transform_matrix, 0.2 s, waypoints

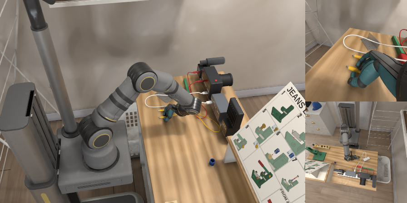R 359 211 0, -59 -6 -81, 14 98 -17, 11, tips 14 22 91, 15 55 90, 5 37 62. Base. Camera 155 -694 1030, 12 70 -70, 99 -17 0
matrix: -0.795 0.140 -0.590 0.359 0.214 0.975 -0.056 0.211 0.567 -0.171 -0.806 0.000; gripper: 0.011; thumb: 0.014 0.022 0.091; index: 0.015 0.055 0.090; middle: 0.005 0.037 0.062
base: 0.000 0.000 0.000

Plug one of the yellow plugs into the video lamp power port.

matrix: -0.794 0.139 -0.592 0.358 0.216 0.974 -0.061 0.210 0.568 -0.177 -0.804 -0.002; gripper: 0.006; thumb: 0.014 0.027 0.091; index: 0.015 0.052 0.092
